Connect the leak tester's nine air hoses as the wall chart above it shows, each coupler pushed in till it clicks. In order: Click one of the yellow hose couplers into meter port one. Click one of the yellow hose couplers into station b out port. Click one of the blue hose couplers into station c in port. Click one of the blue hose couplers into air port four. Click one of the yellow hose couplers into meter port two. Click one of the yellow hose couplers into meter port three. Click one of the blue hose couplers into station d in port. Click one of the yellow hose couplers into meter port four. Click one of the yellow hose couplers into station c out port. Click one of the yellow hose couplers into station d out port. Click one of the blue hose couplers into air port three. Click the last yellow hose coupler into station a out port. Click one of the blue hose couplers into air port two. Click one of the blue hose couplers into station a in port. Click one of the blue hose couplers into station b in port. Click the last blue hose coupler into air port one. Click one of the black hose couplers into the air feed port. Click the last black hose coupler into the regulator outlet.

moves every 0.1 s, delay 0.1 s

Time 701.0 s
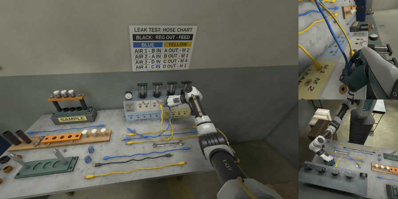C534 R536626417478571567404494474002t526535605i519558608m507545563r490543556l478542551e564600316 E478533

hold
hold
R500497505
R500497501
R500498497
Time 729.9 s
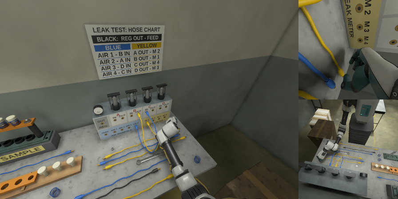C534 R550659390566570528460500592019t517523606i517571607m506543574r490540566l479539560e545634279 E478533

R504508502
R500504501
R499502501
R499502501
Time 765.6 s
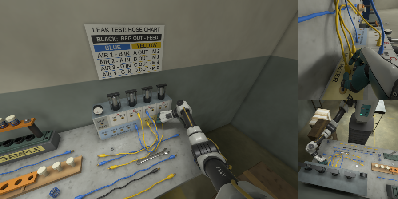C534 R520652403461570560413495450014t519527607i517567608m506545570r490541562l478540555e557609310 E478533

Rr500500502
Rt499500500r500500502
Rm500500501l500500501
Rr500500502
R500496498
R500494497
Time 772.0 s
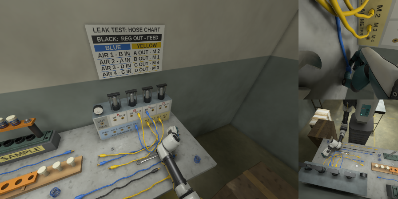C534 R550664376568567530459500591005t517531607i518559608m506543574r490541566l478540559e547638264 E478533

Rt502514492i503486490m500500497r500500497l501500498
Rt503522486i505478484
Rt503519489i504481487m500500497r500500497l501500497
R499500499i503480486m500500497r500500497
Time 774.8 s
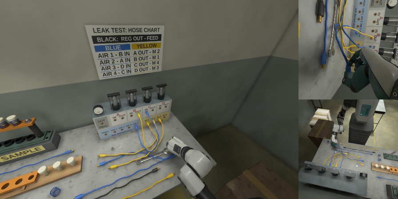C534 R538642345530567568408500540004t519533607i519559608m506545562r490544555l478542550e584627238 E478533

R491467537500491500500t501518488i504481486m500501499l500501500
R492470539500487500500t500513491i503485490m500501498r499501499l500501499
R492472541500485500500t500511493i503487492m500500499
R493473540499483500500t500514491i504484490l501500500
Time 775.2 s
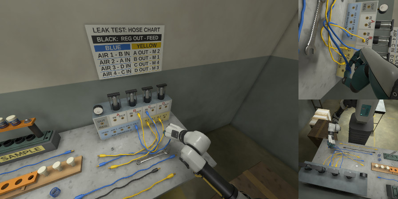C534 R534630359521567572404501527005t519533607i518559608m506546561r490544555l477543550e593619259 E478533

R496475531498484498500t500516490i503482488m500499501r500499500
R501479516496486494500t501519488i502480485r500499501l501499501
R507487494493489488500t501521486i505478483m500500501
R510492480491491484500t501518489i504481486
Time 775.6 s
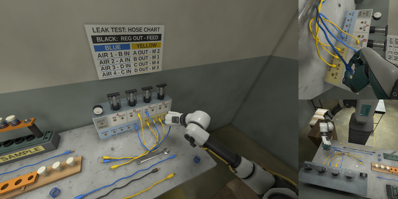C534 R532621371508568573400505506003t518534606i518558608m506545562r490543555l478542550e602604277 E478533

R507492485492490487500t501517490i503481487
R501490501495487495500t501518489i504480486
R495487520499482506500t502520487i504478484
R491485533503479514500t503522486i505477482
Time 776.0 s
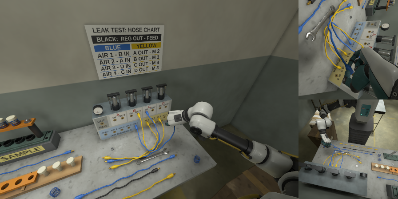C534 R536618366509573567403521490003t518534606i519559608m506545562r490543556l478542551e609588283 E478533

R489485540507482517500
R486491540509486515500t502520487i505478484
R486505536507491510500t500516490i504482487m500500499r500501499l500501499
R486518531504495505500t499512493i503485490m500501498r500501498
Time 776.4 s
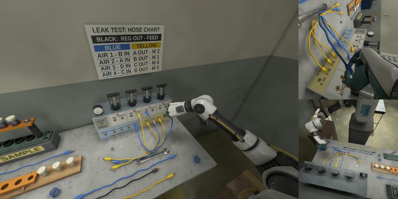C534 R531613381478567571406503467003t519534606i518558608m506545562r490543556l478542551e601595289 E478533

R487527526502498502500t499508495i502488493m500501499r500501499
R489528521t499509495i502487492m500500501
R492522517t501512493i504484490r500500501l501499501
R494515514t501515491i504482488
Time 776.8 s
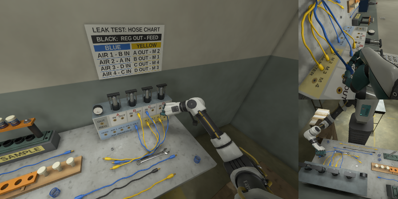C534 R526622392471563572407500462004t518534606i518559608m506546561r490544555l478543550e583609295 E478533

R495507510t501512493i504485490
R496502506t500508496i503488493
hold
hold
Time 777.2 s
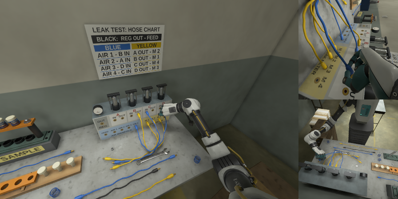C534 R524627397471563572407500463003t518534606i519559608m506545562r490544556l478542550e576612298 E478533

hold
hold
hold
hold
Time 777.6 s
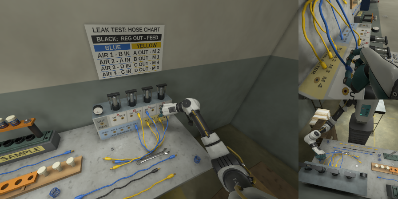C534 R524627397471563572407500463003t516534605i524558608m506545562r490544556l478542550e576612298 E478533

hold
Rt503508496r500499500
hold
hold
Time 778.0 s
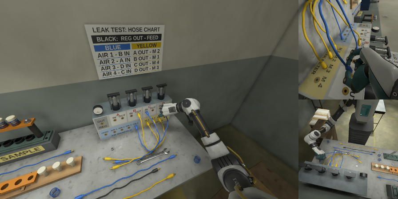C534 R524627397471563572407500463003t517534606i524558608m506545562r490543556l478542551e576612298 E478533

hold
hold
hold
hold
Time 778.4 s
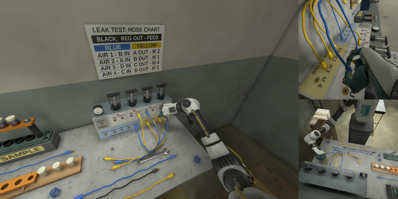C534 R524627397471563572407500463003t518534606i524558608m506545562r490543556l478542551e576612298 E478533

hold
Rt503508496i497488492
hold
hold
hold
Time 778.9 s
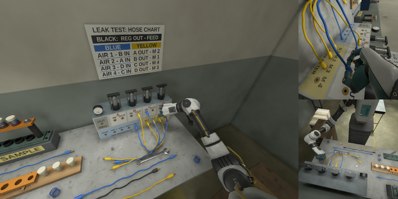C534 R524627397471563572407500463003t519534606i522558608m506545562r490543556l478542551e576612298 E478533

hold
hold
R499498499498502500500
R499497500496504499500
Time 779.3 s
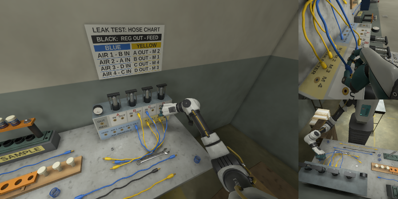C534 R524627397471563572407500463004t520533606i522558608m506545562r490543556l478542551e576612298 E478533

R498497501493507498500
R498498502491509497500
R498498502492508497500
R499498501494506497500
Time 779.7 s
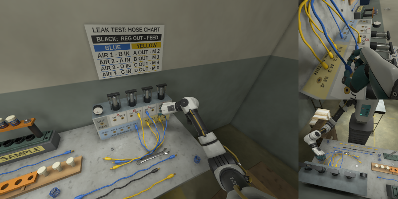C534 R524627398479570569404499471004t520533606i522558608m506545562r490543556l478542551e572613300 E478533

hold
hold
hold
R499498498499498500500
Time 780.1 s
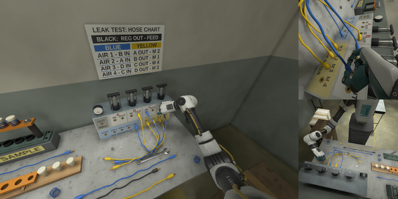C534 R524627399484574566403500476004t520533606i522558608m506545562r490543556l478542551e569613301 E478533

R499498498498496499500
R499498499496493499500
R499498499495490498500t502509495
R499497499495489498500
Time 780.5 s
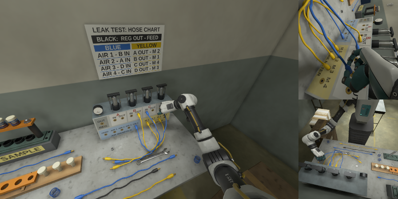C534 R524628398480576561405500470004t520533606i522558608m506545562r490543556l478542551e568612303 E478533

R499497498495489498500
R499498498496492499500
R499498498497494499500
hold
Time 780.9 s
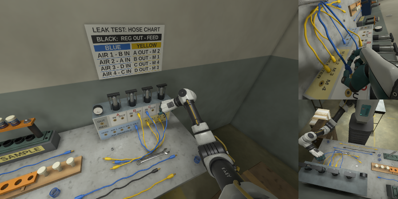C534 R523628398474580554410500457004t521533606i522558608m506545562r490543556l478542551e564608309 E478533

hold
hold
R499496502
R497496505
R496496507
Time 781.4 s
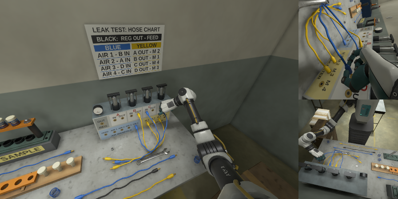C534 R523628398474581552410500456004t521533606i522558608m506545562r490543556l478542551e563607310 E478533

R496498507501500500500
R496497506503502501500
R496497504505504502500
R498497502505504502500t500511495i499487492
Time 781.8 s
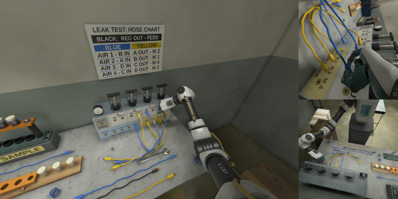C534 R522627401474580554410500456004t521533606i522558608m506545562r490543556l478542551e560605312 E478533

Rt500513493i500485490
Rt500516491i499483488
Rt501519489i500481486
Rt501521487i503479485
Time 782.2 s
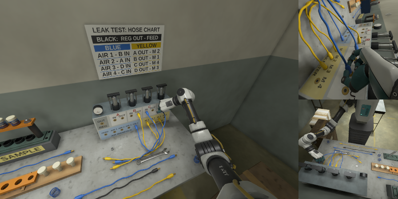C534 R521627402474577558409500459004t521533606i520559607m506545562r490543556l478542551e561607311 E478533

Rt502523486i505478484
R502497503500499500500
R501497506500496500500
R500496508501494500500t500522486
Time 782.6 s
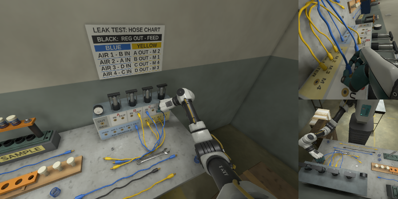C534 R521627402473578557409500458003t522534606i518559607m506545562r490543556l478542551e561607311 E478533

R500497508501494500500
R500496507501496500500
R500497507
Rt498521487i506477483
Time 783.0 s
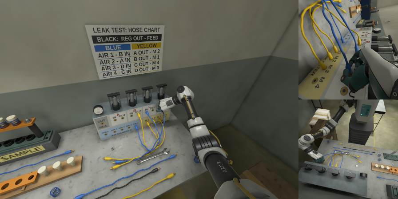C534 R521627404468577555413500451002t524535605i518559607m506545562r490543556l478542551e558603315 E478533

hold
hold
hold
Rt499514493i504483490
R500498504t499503498i501495498
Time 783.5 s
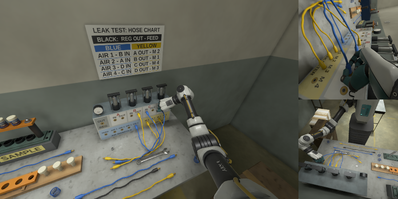C534 R520627404468577555413500450002t524535605i518559607m506545562r490543556l478542551e558603316 E478533

R500498503t500498500i500501500
R499498501t500496501i500503500
R499498499t499494501i499506500m500500501r500500501l500500501
R499499497500501500500t496492502i499507499m500499505r500498504l500498504
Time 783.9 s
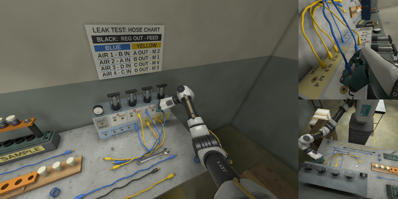C534 R521627404468577556413500451007t524532606i518562608m506545562r490543556l478542550e558603315 E478533

R500499496502504501500t495496501i499505500m500499506r500499504l501497506
R500499494504507502500t496499500i500502500m500500506r500498506l500498508
R501499493506508503500t497501500m500500506l500499505
R501499493506507503500m500499505r500501503
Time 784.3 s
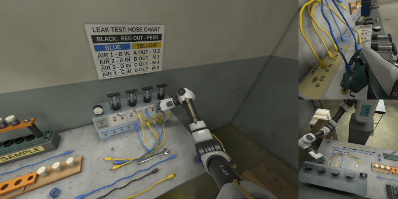C534 R521627403471574561410500456015t519527607i517568607m506545569r490541562l478539558e561606311 E478533

R501499495504505502500t499500500i500499500m500499504r500500502
Rr500500502l501501501
hold
Rr500500502
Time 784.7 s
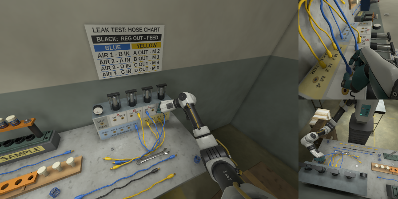C534 R521627402473570565408500462014t518527607i517567607m506544574r490541565l479539560e566610306 E478533

hold
hold
R499497498
R499496498t500505500i501496501
hold
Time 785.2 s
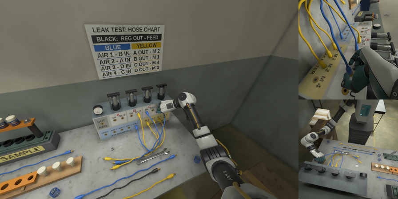C534 R521627402473571565408500462014t518527607i517567607m506544574r490541566l479539560e566610306 E478533

Ri500495500
Rt500502500i500494500
Rt499498500i500495500
Rt500496500i501495500
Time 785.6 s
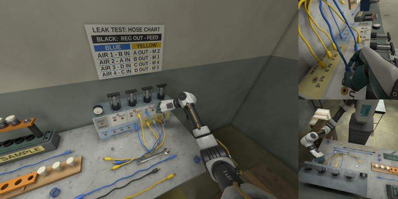C534 R521627402473571565408500462006t518532607i518561608m506544574r490541566l479539560e566610306 E478533

Rt501504498i501495497r500500499l500500499
Rt502513494i503489492m500500497r500500497l500500497
Rt502517492i503486490
Rm500500497r500500497l501500497
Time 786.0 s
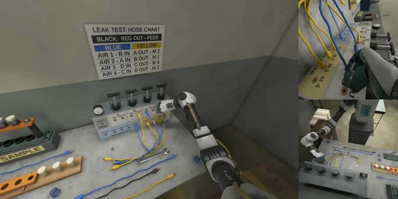C534 R521627402473570565408500462005t518531606i520558608m506544573r490541565l479539559e566610306 E478533

Rt501517491i501483489m500500497r500500497
Rm500500497r500500497l501500498
Ri503482489m500500497r500500497l500500498
Rt502518489i503482488m500500497r500500497l500500498
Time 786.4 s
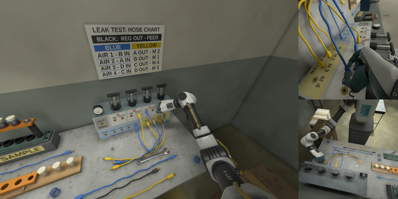C534 R521627402473570565408500462004t518532607i519558608m506544569r490540561l479540556e566610306 E478533

Rt502519489i503481487m500500497l500500498
Rt503523485i505478483m500500497r500501497l500501498
R498498502500499500500t503525483i506476481l500501498
R497497505500497500500t503526482i506475480m500501498
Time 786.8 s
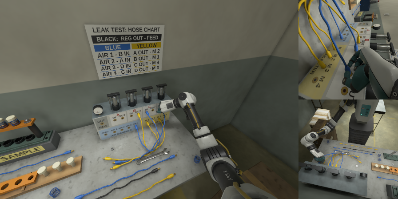C534 R521627402473571565408500462004t518532607i518558608m506544565r491541558l479540553e566610306 E478533

R496496509500495500500r499501499l500501499
R494496512501494500500
R493496515501493500500
R492497516501493500500i506475481r500502499
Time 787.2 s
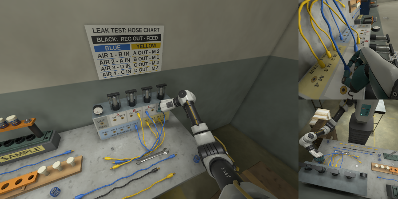C534 R521626404469571563410500456004t521533607i518559608m506545563r490542556l478541551e563608311 E478533

hold
R494500511
hold
hold
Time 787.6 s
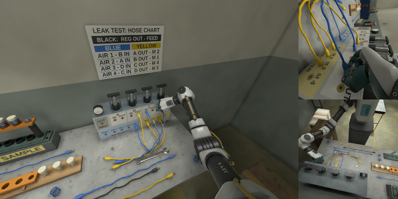C534 R520625406465571561413500451002t521535605i518559608m506545563r490543556l478541551e559604315 E478533

R496501507t500523486
hold
hold
hold
R496501506t500516491i504480487
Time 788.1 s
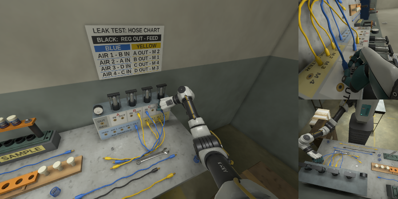C534 R520625407465571561413500450002t521536604i518559609m506545563r490543556l478541551e559604315 E478533

R497501504t500505498i501493497
R497500503t500499500i500501500
R498500502500500500500t500496501i499503500
R499499499t499494501i499507499m500500501
R500498497t498492503i499508500m500499505r500499502l501498503
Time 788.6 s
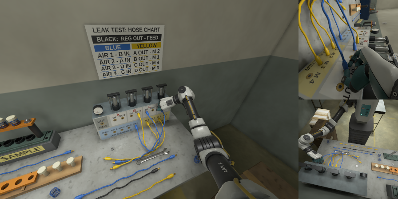C534 R520625406465570562413500450005t521533604i518561609m506545563r490543556l478541551e560604314 E478533

R501499493498503499500t498495501i500505499m500500506r500498507l500498505
R503500488496505498500t498498501m500500506r500496507l500499504
R504501485494506497500i500500499m500500506r500499506l500500502
R504501485494506497500r500500504l500500502
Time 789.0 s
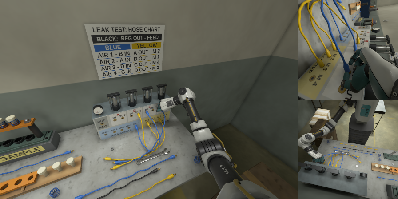C534 R521626403469573560411500454014t518527606i518568608m506544570r490540562l478540556e562606311 E478533

R503502486495506497500t499500500r500500502
R503502489496505498500m500500501r500500502
R501500493497503499500l501500502
Rm500500501
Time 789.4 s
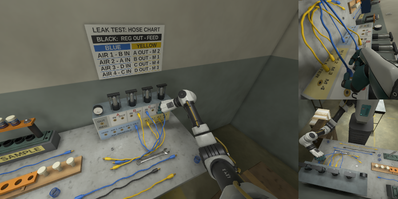C534 R523627398476578557408500461014t517527606i517567607m506544573r490540566l478539557e565609308 E478533

R499498498
Rl500500501
hold
R500499498
R500500498
R500500499t500505500i500495500
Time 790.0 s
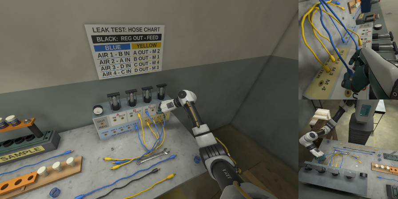C534 R523628398476579557408500461014t517527606i517567607m506544574r490540566l479539559e565609307 E478533

hold
Ri500495500
R499498498i500495500
Ri500495500
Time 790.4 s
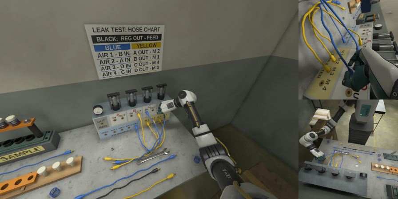C534 R523628398476579557408500461006t517532606i518562608m506544574r490540566l479539559e565609307 E478533

Rt500501500i500495500
Rt500503500i500495500
Rt500504500i500495500
Ri501495500
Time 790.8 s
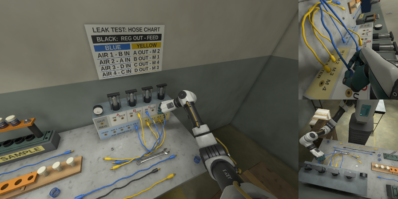C534 R523628398476579557408500461001t517534606i518556608m506544574r490540566l479539559e565609307 E478533

Rt500503500i500499500
Rt501503498i501495497r500500499
Rt502511493i503488492m500500497r500500497l500500498
Rt502518488i504482487
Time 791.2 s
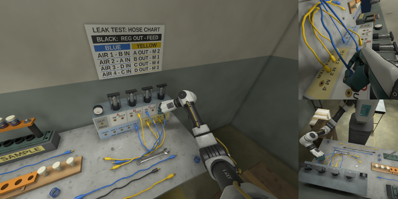C534 R523628398476579557408500461000t517536606i519555608m506544574r490540566l479539559e565609307 E478533

Rt502519488i504481486m500500497r500500497l501500497
Rt502517490i504483489m500500497r500500497
Rt501513493i502487492m500500497r500500497l501501498
Rt501511494i502488493m500500497r500500497l501501498
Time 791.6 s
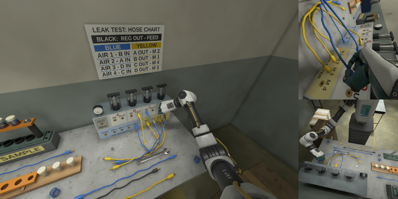C534 R523628398476579557408500461000t518537605i519553607m507544570r490540562l479540556e565609307 E478533

Rt501512494m500500497r500500497l500500498
Rm500500497l500500498
R499498500t501513493i502487492m500500497r500501497l500500498
R498498502m500500497l500501498
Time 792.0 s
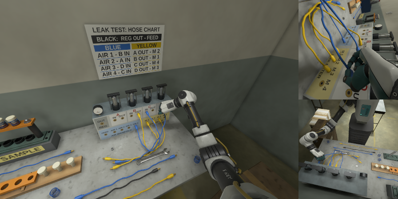C534 R523628398476579557408500461000t518537606i520553608m507544566r490540559l479540553e565609307 E478533

R496498506m500501498
R495498510t502516491i503484490m500501498r499501499l500501499
R494498513t502518489i504482488l500501499
R492497515t502521487i504481486r499501499
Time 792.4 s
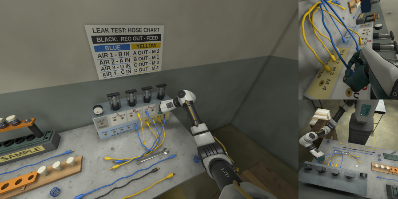C534 R522628400476579556408500461000t518537605i519553607m507545563r490542557l478541552e563609310 E478533

R491497516t503523486i505479484r500502499
R492498514t503524484i505477483
Rt503524485r500501500
hold
